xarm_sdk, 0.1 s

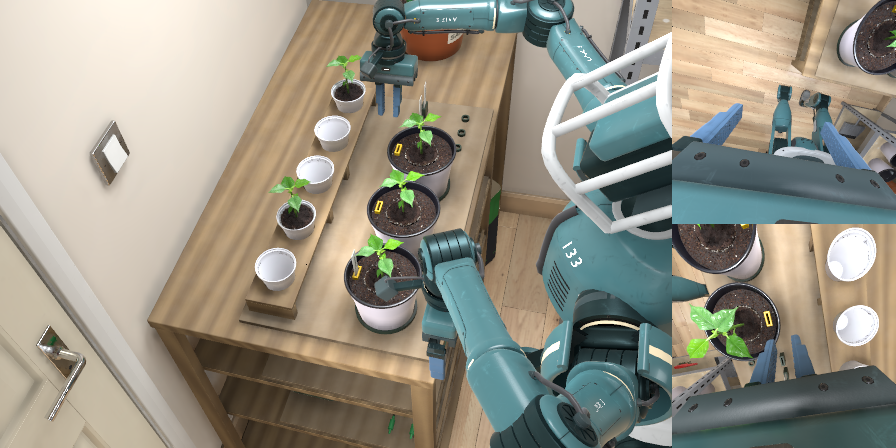R 516 -381 1037, 0 21 -98, 100 0 0, 22. L 279 178 1125, 0 0 -100, -1 -100 0, 110. Base. Camera 174 730 2111, 26 -57 -78, -95 -29 -11
right.set_servo_cartesian([515.8, -381.3, 1036.6, -179.9, -12.3, 90.2])
right.set_gripper_position(167)
left.set_servo_cartesian([279.5, 177.7, 1125.2, -180.0, 0.1, -0.4])
left.set_gripper_position(850)
base.move(0.0, 0.0, 0.0)

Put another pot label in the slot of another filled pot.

right.set_servo_cartesian([508.9, -433.7, 1026.6, -180.0, -12.3, 90.3])
left.set_servo_cartesian([279.7, 177.6, 1125.2, -180.0, 0.1, -0.4])
base.move(-0.1, 0.1, 0.0)
